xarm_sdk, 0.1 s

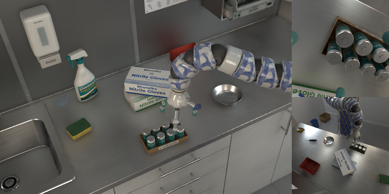R 672 403 99, 0 5 -100, 12 99 5, 138, tips 0 -77 147, 66 38 147, -67 39 147. Camera -220 913 1184, 67 -29 -68, -45 -89 -7
arm.set_servo_cartesian([672.2, 402.7, 98.6, 176.9, -0.4, 173.0])
arm.set_gripper_position(825)
arm.move_thumb(0.0, -77.1, 146.7)
arm.move_index(66.4, 38.4, 146.6)
arm.move_middle(-66.8, 38.7, 146.6)

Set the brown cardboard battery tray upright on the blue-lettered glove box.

arm.set_servo_cartesian([672.5, 400.8, 98.5, 179.4, 0.0, 176.4])
arm.set_gripper_position(826)
arm.move_thumb(0.0, -77.0, 146.7)
arm.move_index(66.4, 38.5, 146.5)
arm.move_middle(-66.7, 38.6, 146.7)
